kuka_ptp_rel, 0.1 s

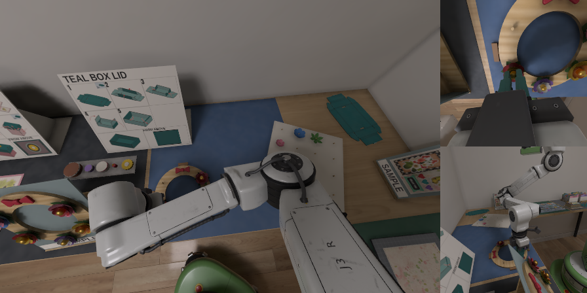R joints -19 58 -107 119 55 -93 98, 409 412 44, 0 0 -100, 70 -71 0, 13. Torso joints 479. Base. Head 29 66. Camera 495 224 575, 36 20 -91, 48 -88 0

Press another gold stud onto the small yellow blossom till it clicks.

PTP_REL {A1 0.03, A2 -0.18, A3 -0.21, A4 -0.28, A5 -0.26, A6 0.21, A7 -0.15}
GRIP(0.0)
